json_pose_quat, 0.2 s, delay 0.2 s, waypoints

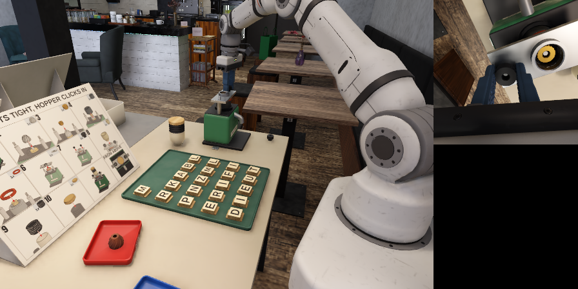R 637 -400 197, 0 0 -100, 3 100 0, 25. Base. Camera 107 525 500, 47 -75 -46, -84 -54 2
{"arm": {"position": [0.637, -0.400, 0.197], "rotation": [0.002, 0.016, 1.000, -0.002], "gripper": 0.025}, "base": [0.000, 0.000, 0.000]}

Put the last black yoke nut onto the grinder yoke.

{"arm": {"rotation": [0.003, 0.018, 1.000, -0.003], "gripper": 0.042}}
